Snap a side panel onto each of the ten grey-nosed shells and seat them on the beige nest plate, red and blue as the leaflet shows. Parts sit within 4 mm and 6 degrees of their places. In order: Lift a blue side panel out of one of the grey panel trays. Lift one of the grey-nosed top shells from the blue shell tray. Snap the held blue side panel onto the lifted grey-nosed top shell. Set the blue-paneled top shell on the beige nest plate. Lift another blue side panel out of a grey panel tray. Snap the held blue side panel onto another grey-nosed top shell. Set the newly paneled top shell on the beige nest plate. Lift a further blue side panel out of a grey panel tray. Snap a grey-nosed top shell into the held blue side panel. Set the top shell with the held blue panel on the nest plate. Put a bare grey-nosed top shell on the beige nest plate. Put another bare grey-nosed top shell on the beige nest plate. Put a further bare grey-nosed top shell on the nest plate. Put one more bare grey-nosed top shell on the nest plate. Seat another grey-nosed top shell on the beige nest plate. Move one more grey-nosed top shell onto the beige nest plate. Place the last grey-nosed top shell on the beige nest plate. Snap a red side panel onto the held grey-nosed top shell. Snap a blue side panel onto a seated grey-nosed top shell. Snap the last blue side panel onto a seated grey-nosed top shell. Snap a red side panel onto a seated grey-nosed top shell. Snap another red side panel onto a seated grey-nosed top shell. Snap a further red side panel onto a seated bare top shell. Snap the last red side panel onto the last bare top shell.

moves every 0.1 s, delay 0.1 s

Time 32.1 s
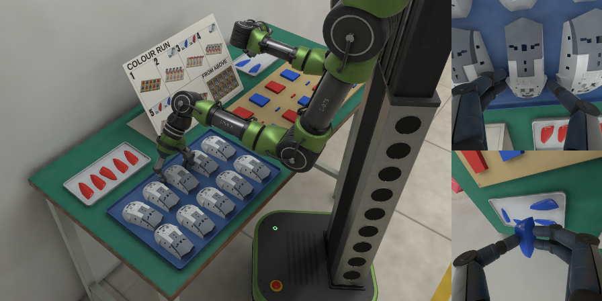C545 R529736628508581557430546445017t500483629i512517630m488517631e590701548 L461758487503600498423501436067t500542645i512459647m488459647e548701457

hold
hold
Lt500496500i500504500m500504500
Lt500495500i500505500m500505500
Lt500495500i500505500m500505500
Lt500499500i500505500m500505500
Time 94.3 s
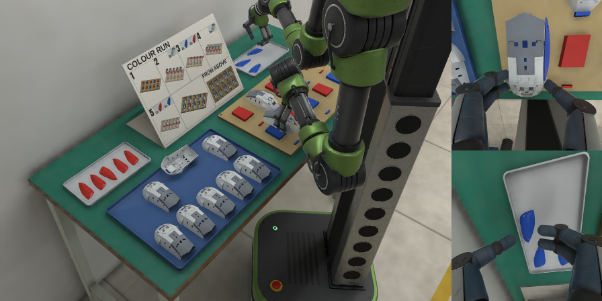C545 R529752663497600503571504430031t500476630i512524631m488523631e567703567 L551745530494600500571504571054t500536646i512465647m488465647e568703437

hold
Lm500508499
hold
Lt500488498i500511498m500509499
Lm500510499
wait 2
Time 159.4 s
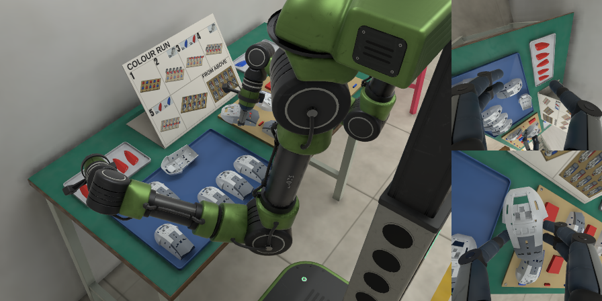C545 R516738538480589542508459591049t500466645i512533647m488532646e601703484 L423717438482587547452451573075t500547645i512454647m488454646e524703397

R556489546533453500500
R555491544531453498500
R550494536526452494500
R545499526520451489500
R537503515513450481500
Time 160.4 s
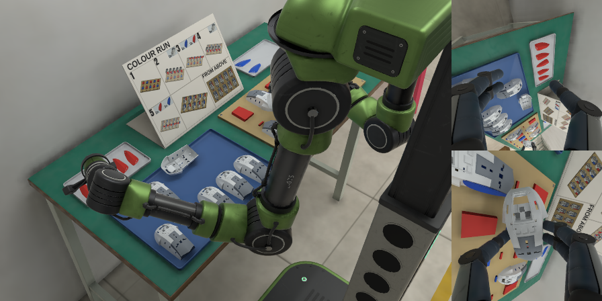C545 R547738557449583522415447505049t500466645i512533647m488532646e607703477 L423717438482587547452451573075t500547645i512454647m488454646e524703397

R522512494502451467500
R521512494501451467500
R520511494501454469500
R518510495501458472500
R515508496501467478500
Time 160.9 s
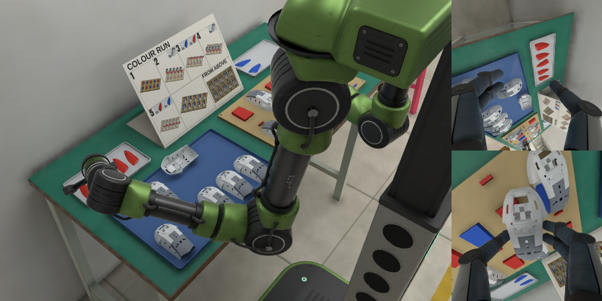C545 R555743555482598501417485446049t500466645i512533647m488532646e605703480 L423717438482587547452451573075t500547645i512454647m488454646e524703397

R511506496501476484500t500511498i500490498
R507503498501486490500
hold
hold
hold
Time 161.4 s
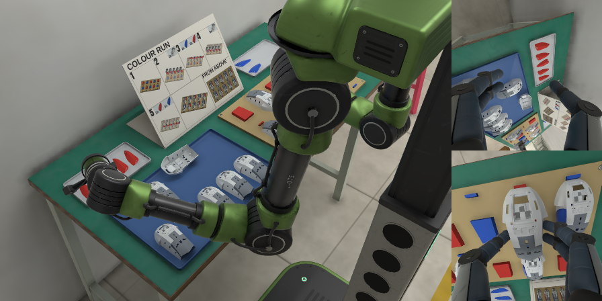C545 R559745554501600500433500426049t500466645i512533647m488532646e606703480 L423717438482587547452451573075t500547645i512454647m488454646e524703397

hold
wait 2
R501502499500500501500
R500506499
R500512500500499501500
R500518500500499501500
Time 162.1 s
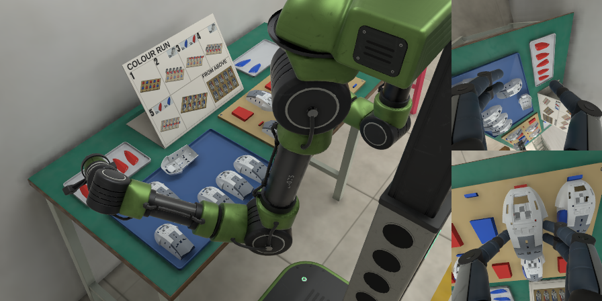C545 R559746554500600500433500425049t500466645i512533647m488532646e607703479 L423717438482587547452451573075t500547645i512454647m488454646e524703397

R501522500500499502500
R501524500
R501521500
R501517500
R501511500
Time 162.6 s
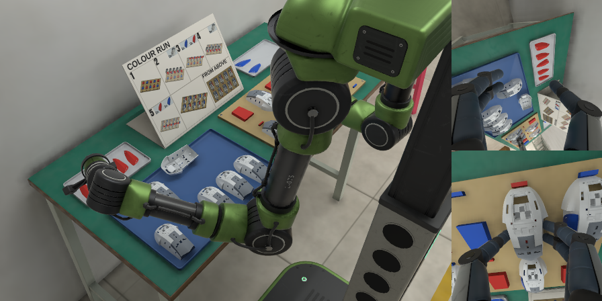C545 R559755554499600500434499425049t500466645i512533647m488532646e607703479 L423717438482587547452451573075t500547645i512454647m488454646e524703397

R501507499
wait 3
Rt500508499i500493499m500494499
Rt500503500i500497500m500498500
Rt500499500i500501500m500501500
Rt500498500i500502500m500502500
Rt500497500i500503500m500503500
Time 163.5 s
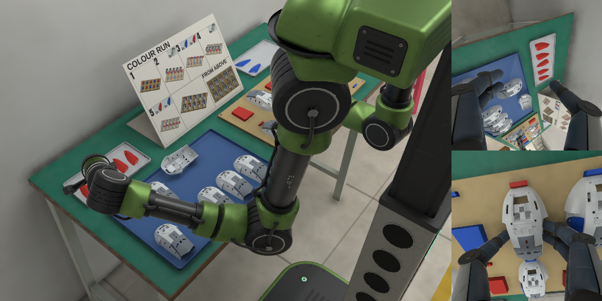C545 R559757554499600500434499425053t500464645i512534647m488534646e608703478 L423717438482587547452451573075t500547645i512454647m488454646e524703397

Rt500496500i500504500m500504500
Rt500494500i500505500m500505500
Rt500496500
Rm500503500
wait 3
R501499500
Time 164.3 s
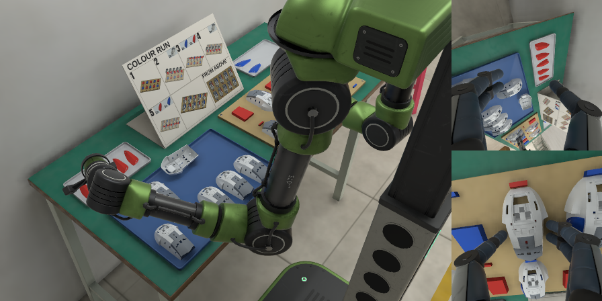C545 R559757554499600500434499425063t500459645i512539647m488539646e608703478 L423717438482587547452451573075t500547645i512454647m488454646e524703397

R501495500
R501489500
R500478499500501501500
R499468498500503502500
R496462494500508506500
R492462489500515511500
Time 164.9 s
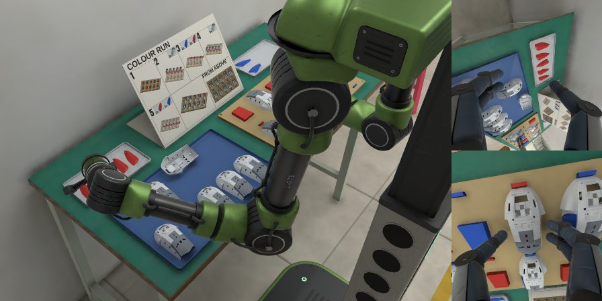C545 R559750554497600500433498426063t500459645i512539647m488540646e607703478 L423717438482587547452451573075t500547645i512454647m488454646e524703397

R486470481500525518500
R481479475499533524500
R478487470499539528500
R476491468499542530500
R475493467499544531500
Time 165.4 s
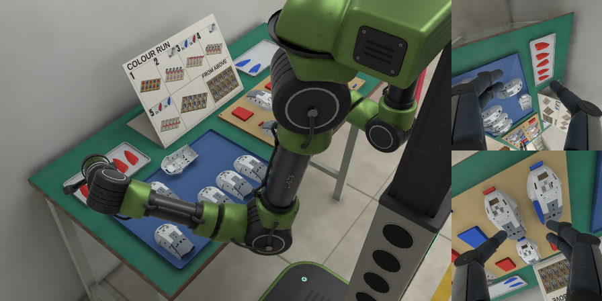C545 R552740546471596506414477455063t500459645i512539647m488540646e612702474 L423717438482587547452451573075t500547645i512454647m488454646e524703397

R475494466498545532500
R474495465498545533500
R474496465498546532500
R474497465497546529500
R475498465494547525500
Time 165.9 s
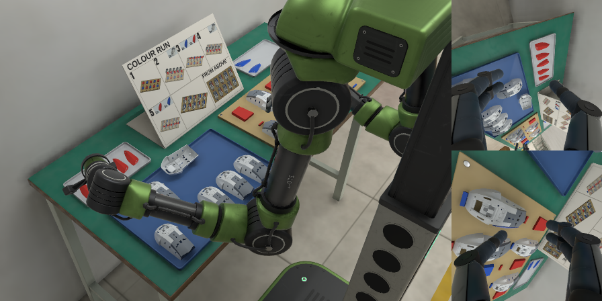C545 R540738533445577531421440508063t500459645i512539647m488540646e627699466 L423717438482587547452451573075t500547645i512454647m488454646e524703397

R477500464489548519500
R479502464483548513500
R481505464478549507500
R482506465474549503500
R482507465471549501500
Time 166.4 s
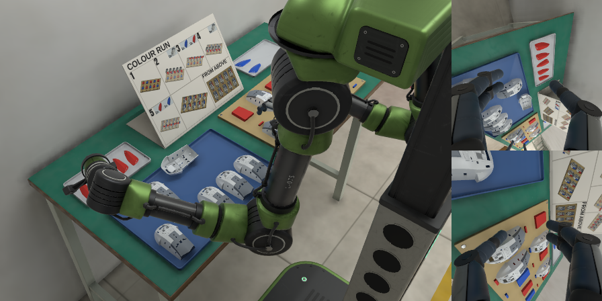C545 R532738520458574552458433561063t500459645i512539647m488540646e627700475 L423717438482587547452451573075t500547645i512454647m488454646e524703397

R483506466470548500500
R483507466469548500500
R483506467469548500500
R484507467469549500500
R484507468470548500500
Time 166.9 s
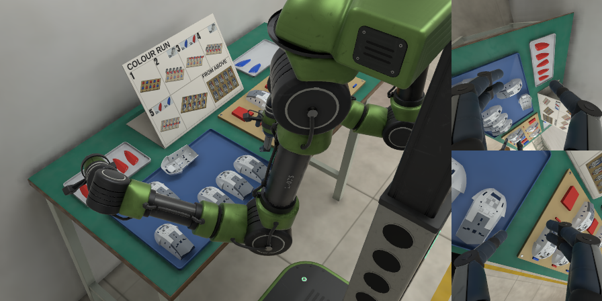C545 R526741507488592536511465593063t500459645i512539647m488540646e615702479 L423717438482587547452451573075t500547645i512454647m488454646e524703397

R485506471472545500500
R487506474474540500500
R491504479480532501500
R494503485485523501500
hold
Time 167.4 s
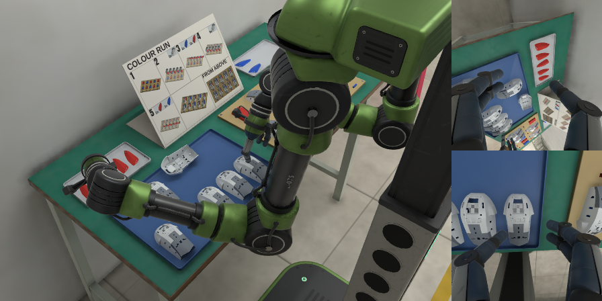C545 R521744495501600505560495580063t500459645i512539647m488540646e612703480 L423717438482587547452451573075t500547645i512454647m488454646e524703397

R499501496
R500500498
R500500499500501500500
hold
R501499500
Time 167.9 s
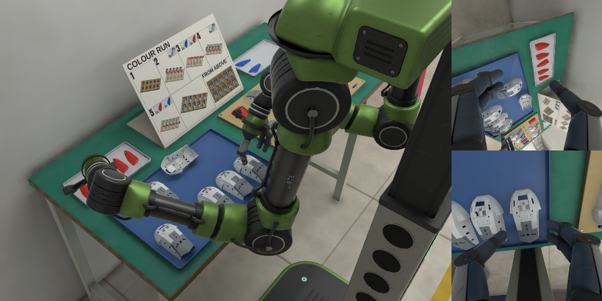C545 R521744494501600500566499575063t500459645i512539647m488540646e613703480 L423717438482587547452451573075t500547645i512454647m488454646e524703397

hold
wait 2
R501503500
R501507500
R502514499
R502520499500500501500
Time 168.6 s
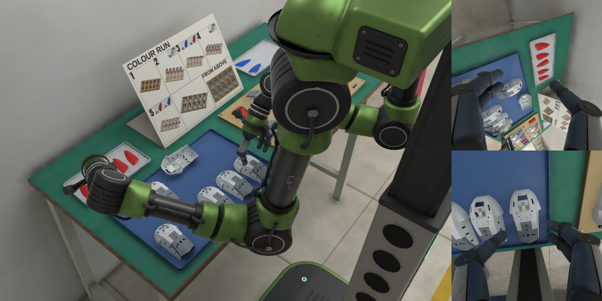C545 R521746494501600500567499575063t500459645i512539647m488540646e613703480 L423717438482587547452451573075t500547645i512454647m488454646e524703397

R502526499
R502528499
R502526499
R502521499
R501515500
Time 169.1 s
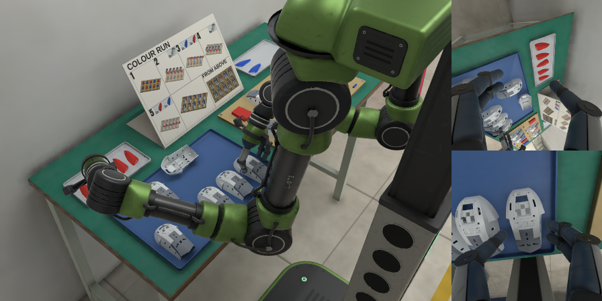C545 R521755493500600500567500575063t500459645i512539647m488540646e614702479 L423717438482587547452451573075t500547645i512454647m488454646e524703397

R501510500
hold
hold
hold
hold
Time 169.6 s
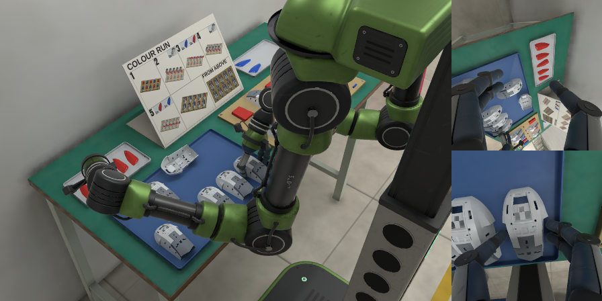C545 R521759494500600500567500575063t500459645i512539647m488540646e614702479 L423717438482587547452451573075t500547645i512454647m488454646e524703397

Rt500504500i500496500m500496500
Rt500505500i500495500m500495500
Rt500505500i500495500m500495500
Rt500505500i500495500m500495500
Rt500501500i500499500m500499500
Rt500510498i500492499m500493499
Rt500522494i500483496m500484497
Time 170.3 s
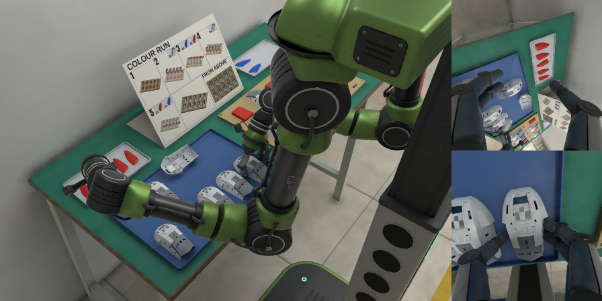C545 R521759494500600500567500575051t500465645i512534647m488534646e615702479 L423717438482587547452451573075t500547645i512454647m488454646e524703397

Rt500530490i500476494m500477494
Rt500525492i500479494m500480495
Rt500522494i500479495
R501499500t500519495i500482496m500483496
R501496500t500517496i500483496m500484497
R501490500t500516497i500484497m500485497
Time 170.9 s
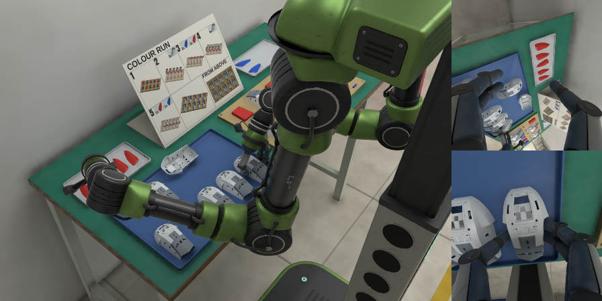C545 R521758494500600500567500575048t500468644i512533647m488533646e614702479 L423717438482587547452451573075t500547645i512454647m488454646e524703397

R501479501t500515497i500485497m500486497
R501467503502498501500i500486497
R500460511506492501500t500515497m500488498
R500458521511483502500i500487497
R500464535517473502500t500514497
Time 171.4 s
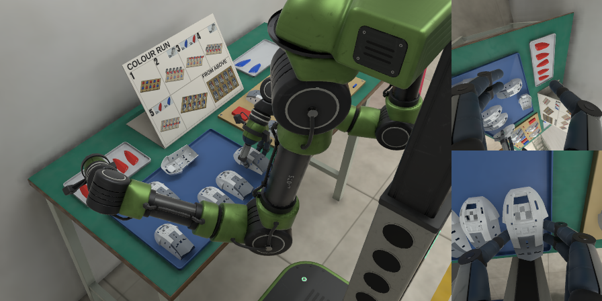C545 R521747496499600505561497579048t500467645i512533647m488533646e613703479 L423717438482587547452451573075t500547645i512454647m488454646e524703397

R500471547523464502500
R500478556528457503500
R500482560531453503500
R500484562532451503500
R501486563532451503500
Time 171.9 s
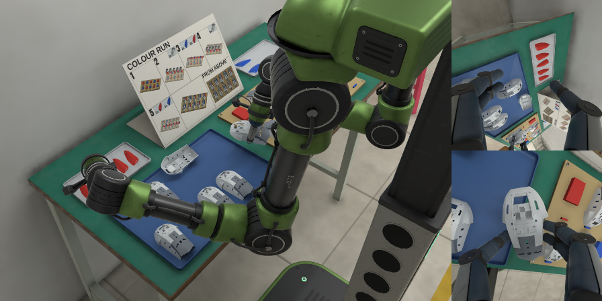C545 R519738518482592535513467594048t500467645i512533647m488532646e608703481 L423717438482587547452451573075t500547645i512454647m488454646e524703397

R502486564532451503500
R502487565533451503500i500488498
R502487566533450503500
R503487566533450503500m500489498
R506490565530450500500t500513498
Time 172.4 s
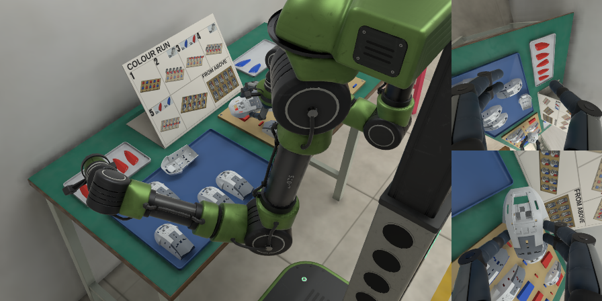C545 R518732544448571547462431562048t500467645i512533647m488532646e608703479 L423717438482587547452451573075t500547645i512454647m488454646e524703397

R510493563526451496500
R517500560520452489500
R523506556515454481500
R530511553510456473500
R534515550507457468500
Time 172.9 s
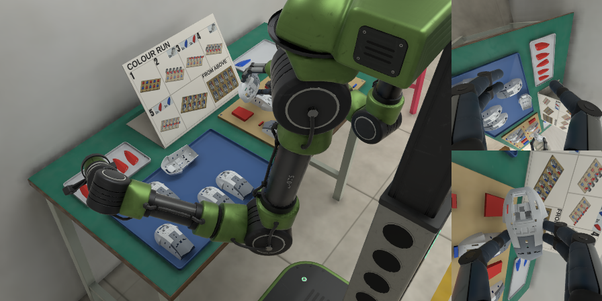C545 R523732566433570525429430506048t500467645i512533647m488532646e599703488 L423717438482587547452451573075t500547645i512454647m488454646e524703397

R535516548506458464500t500512498i500489498m500490498
R536518547505458463500i500490498
R535518547505459462500m500491498
R535518546505459463500
R533517543505461464500
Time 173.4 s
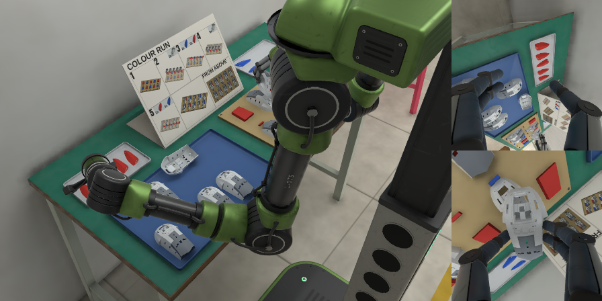C545 R537740584466594501415470456048t500467645i512533647m488532646e588699506 L423717438482587547452451573075t500547645i512454647m488454646e524703397

R530515538505465468500
R523512530504472474500
R516509521503480481500
R509505513502488489500
hold
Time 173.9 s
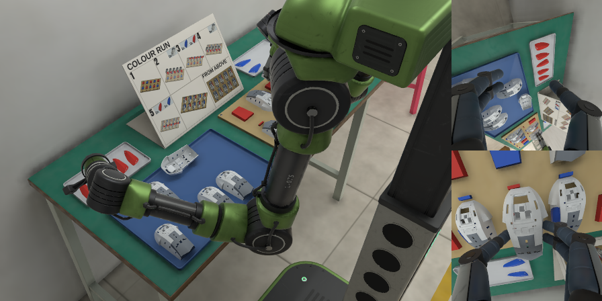C545 R546745596499600499432498427048t500467645i512533647m488532646e583696512 L423717438482587547452451573075t500547645i512454647m488454646e524703397

Rt500511498
R501500500501499499500
hold
hold
hold
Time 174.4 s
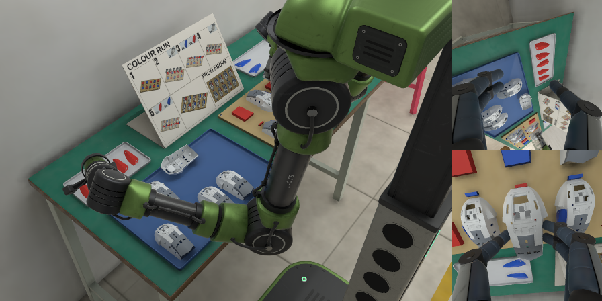C545 R546745597501600500433500425048t500467645i512533647m488532646e583696513 L423717438482587547452451573075t500547645i512454647m488454646e524703397

R501499500
hold
hold
R501498499
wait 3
R501502500
R501506499500500501500
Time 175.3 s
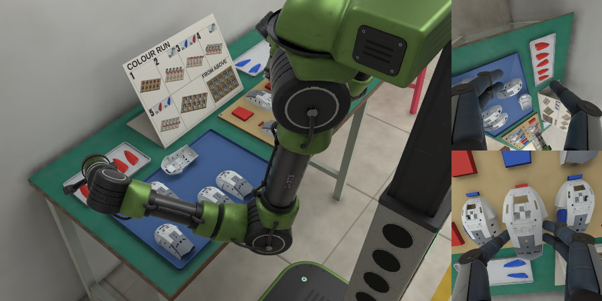C545 R546745597501600500433500425048t500467645i512533647m488532646e583696512 L423717438482587547452451573075t500547645i512454647m488454646e524703397

R501512499
R501517498
R501521499500500501500
R500522499
R501520499501499501500
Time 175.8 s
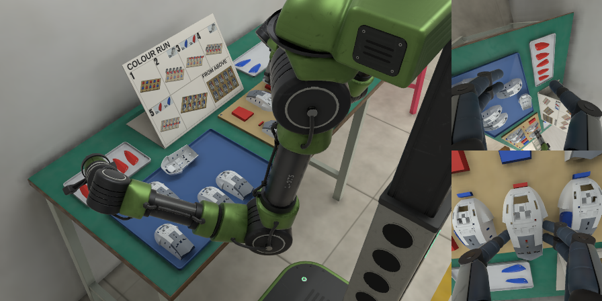C545 R546751597500600500433500425048t500467645i512533647m488532646e583696512 L423717438482587547452451573075t500547645i512454647m488454646e524703397

R501515499
R501510499
R501506499
hold
hold
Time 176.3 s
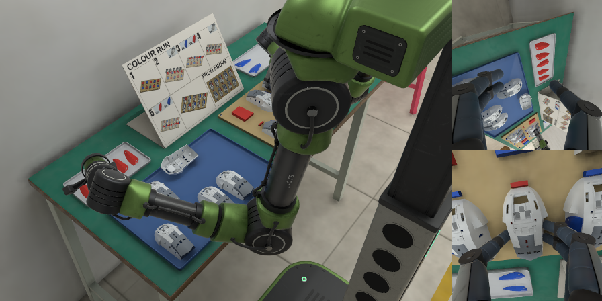C545 R546756596499600500434500425048t500467645i512533647m488532646e584697511 L423717438482587547452451573075t500547645i512454647m488454646e524703397

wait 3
Rt500508499i500493499m500493499
Rt500503500i500497500m500498500
Rt500499500i500501500m500501500
Rt500498500i500502500m500502500
Rt500497500i500503500m500503500
Rt500496500i500504500m500504500
Rt500495500i500505500m500506500
hold
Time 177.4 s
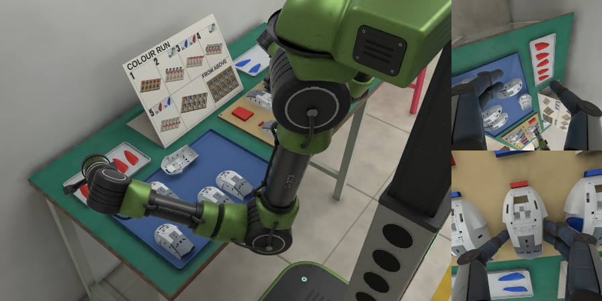C545 R546756596499600501434500425057t500462646i512536647m488536647e584697511 L423717438482587547452451573075t500547645i512454647m488454646e524703397

hold
hold
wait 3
R500495499
R500488499
R500477498500501501500
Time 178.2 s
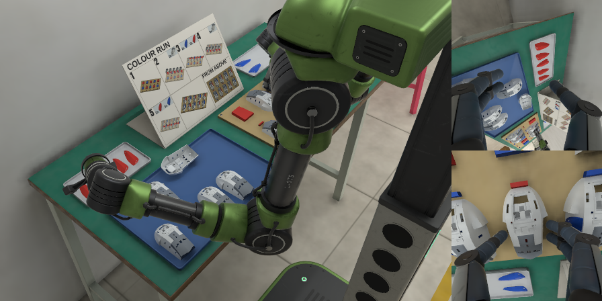C545 R546755596499600501434500425063t500459646i512539647m488540647e584697511 L423717438482587547452451573075t500547645i512454647m488454646e524703397

R499467494500503502500
R496462484500509506500
R491462471500516511500
R485470455500526518500
R480480440500534524500
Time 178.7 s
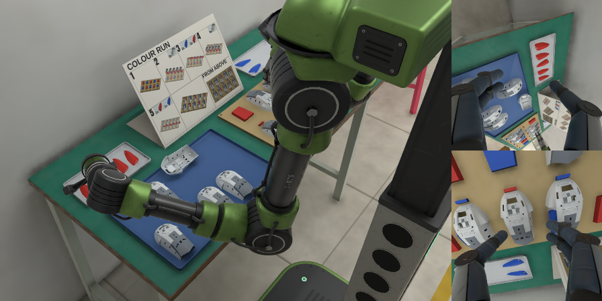C545 R544742589489599502424493435063t500459646i512539647m488540647e586698507 L423717438482587547452451573075t500547645i512454647m488454646e524703397

R476488429500540528500
R474492422500544531500
R474494420499545532500
R473495418499546533500
R473496418499546533500
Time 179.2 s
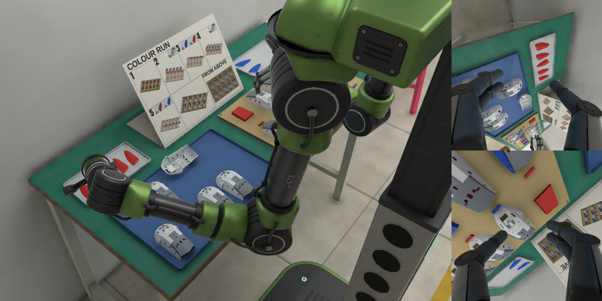C545 R533738561456588519410459483063t500459646i512539647m488540647e599703487 L423717438482587547452451573075t500547645i512454647m488454646e524703397

R472496418499546532500
R473497420498547530500
R474498422495547527500
R477501426490548522500
R479503431485548516500
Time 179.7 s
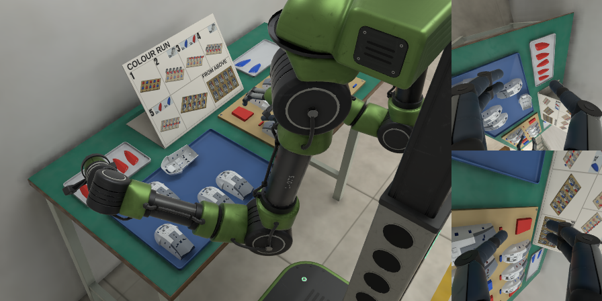C545 R522737531448569549439429535063t500459646i512539647m488540647e618702476 L423717438482587547452451573075t500547645i512454647m488454646e524703397

R481505437478549510500
R482507441473549505500
R482507443470548503500
R483508444469548502500
R483507445468548501500
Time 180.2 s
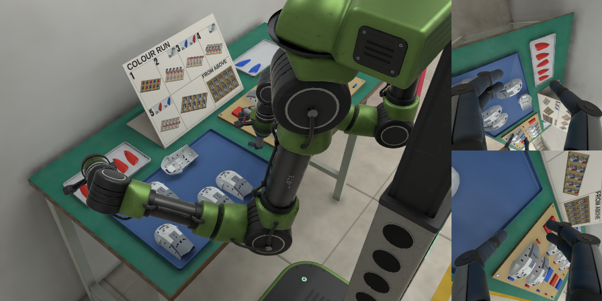C545 R515739508475582551484445582063t500459646i512539647m488540647e610703482 L423718438482587547452451573075t500547645i512454647m488454646e524703397

R484508446468548501500
R484508446468548502500
R484508447468548502500
R485507450470545502500
R487506456473540502500
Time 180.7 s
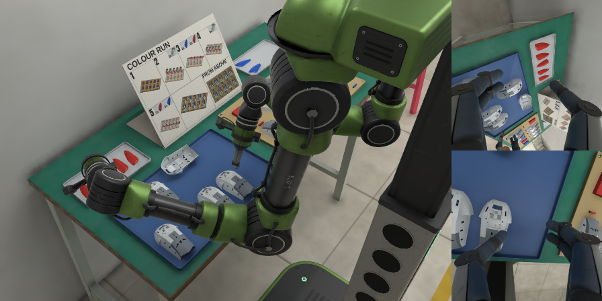C545 R510743487498598521542481589063t500459646i512539647m488540647e603703483 L423717438482587547452451573075t500547645i512454647m488454646e524703397

R490505465478532501500
R493504475484523501500
R496502485490514501500
hold
hold
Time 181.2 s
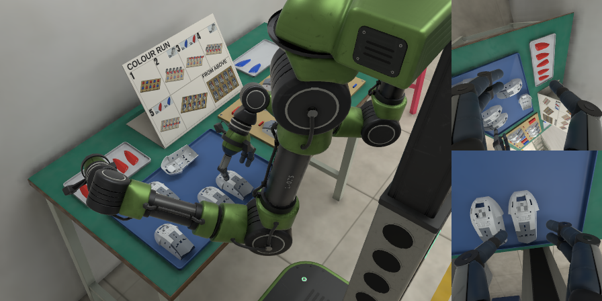C545 R507744477501600501568499573063t500459646i512539647m488540647e603703483 L423717438482587547452451573075t500547645i512454647m488454646e524703397

hold
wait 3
R501503500
R501507500
R502515499
R501521499
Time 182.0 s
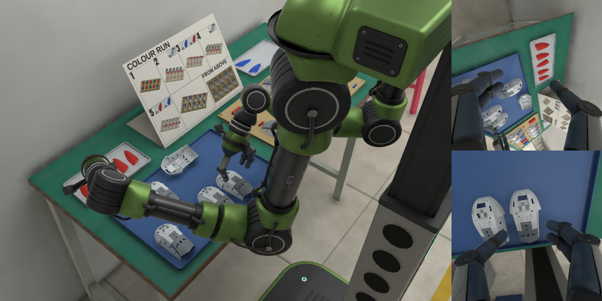C545 R507746477501600500568500573063t500459646i512539647m488540647e604703483 L423717438482587547452451573075t500547645i512454647m488454646e524703397

R501526499500499501500
R501528499
R502526499
R502522499
R501515500
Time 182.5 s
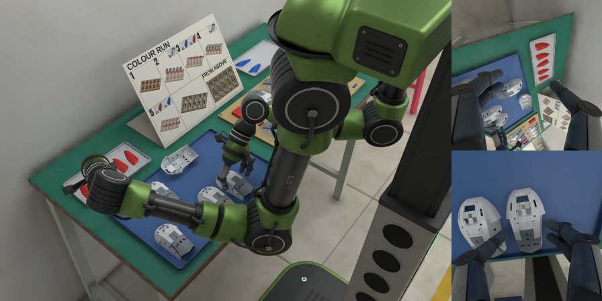C545 R507755477500600500568500574063t500459646i512539647m488540647e605703483 L423717438482587547452451573075t500547645i512454647m488454646e524703397

R501510500
hold
hold
hold
hold
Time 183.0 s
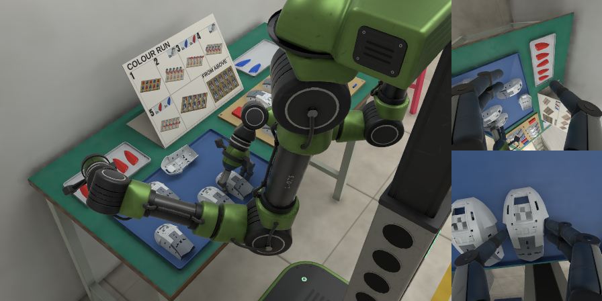C545 R507759476500600500568500574063t500459646i512539647m488540647e605703483 L423717438482587547452451573075t500547645i512454647m488454646e524703397

Rt500504500i500496500m500496500
Rt500505500i500495500m500495500
Rt500505500i500495500m500495500
Rt500505500i500495500m500495500
Rt500501500i500499500m500499500
Rt500513497i500490498m500491498
Rt500524493i500481495m500482496
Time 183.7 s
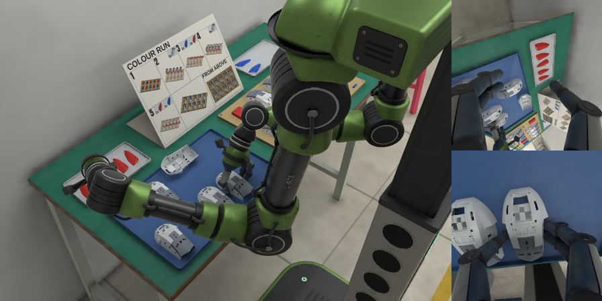C545 R507759476500600500568500574051t500465645i512534647m488534646e605703483 L423717438482587547452451573075t500547645i512454647m488454646e524703397

Rt500530489i500476493m500477494
Rt500525492i500478494m500480495
Rt500523494i500479495m500480496
R501499500t500520495i500480496m500482497
R501496500t500519495i500481496m500483496
R501491500t500518496i500483497m500484497
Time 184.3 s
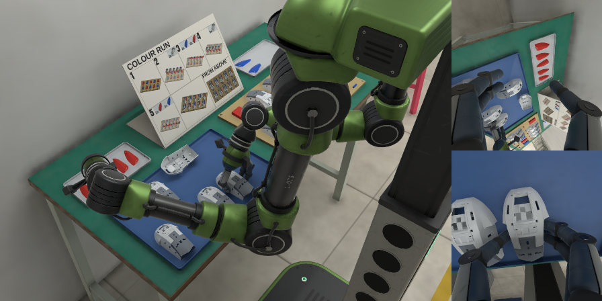C545 R507759476500600500568500574048t500468644i512533647m488533646e605703483 L423717438482587547452451573075t500547645i512454647m488454646e524703397

R501480501t500517496m500485497
R502470503502499500500i500484496m500486497
R506461512506494501500t500516497i500485497
R510458524511488502500
R517461542517480503500m500487498
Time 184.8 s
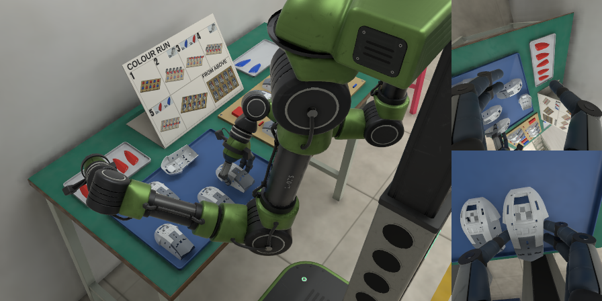C545 R508748480499600505564497577049t500467645i512533647m488533646e605703483 L423717438482587547452451573075t500547645i512454647m488454646e524703397

R523468557524473504500t500516497i500486497
R529475570529467504500t500515497
R532479577532464504500
R533482581534462504500t500514497i500487498m500488498
R534483582535461505500m500489498
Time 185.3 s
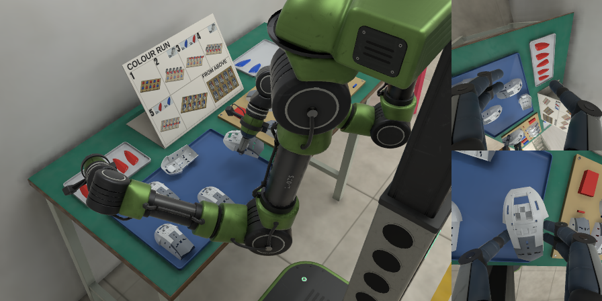C545 R517737506483592536529470591049t500467645i512533647m488533647e612703480 L423717438482587547452451573075t500547645i512454647m488454646e524703397

R535483583536460505500
R535484583536460505500t500513497i500488497
R536485583535460504500
R538487582533460502500
R543490579529459498500i500488498
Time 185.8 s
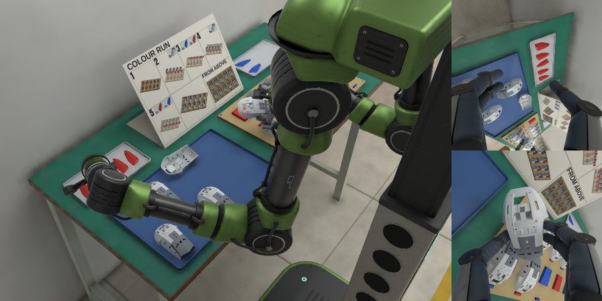C545 R528731540450567555488432572049t500467645i512533647m488533647e620701470 L423717438482586547452451573075t500547645i512454647m488454646e524703397

R550495575524458492500
R559502570518456485500
R566508565512455478500
R572512561508455472500
R574514559506455469500
